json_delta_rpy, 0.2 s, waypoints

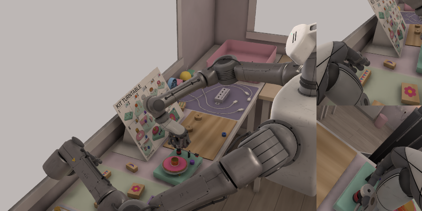R 590 -85 74, 1 0 -100, -98 -19 -1, 9, tips 17 33 122, 18 69 123, 7 47 75, -11 43 67. L 676 314 166, -29 -42 -86, -74 67 -8, 104, tips 9 10 133, 25 -112 135, 7 -113 135, -11 -113 131. Base. Camera -202 1037 1114, 53 -67 -51, -80 -60 -5

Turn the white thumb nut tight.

{"right": {"position": {"x": 0.6, "y": -1.7, "z": -0.1}, "rotation": {"roll": 0.1, "pitch": 0.5, "yaw": -25.5}, "grip": 0.00, "thumb": {"thumb_x": 1.0, "thumb_y": 9.0, "thumb_z": -3.0}, "index": {"index_x": 2.0, "index_y": -9.0, "index_z": -4.0}, "middle": {"middle_x": 0.0, "middle_y": 0.0, "middle_z": -3.0}, "ring": {"ring_x": 0.0, "ring_y": 0.0, "ring_z": -3.0}}, "left": {"position": {"x": -0.1, "y": -0.9, "z": 0.3}, "rotation": {"roll": 0.1, "pitch": 0.0, "yaw": 0.0}}, "base": {"forward": 0.0, "left": -0.1, "turn_left": 0.0}}
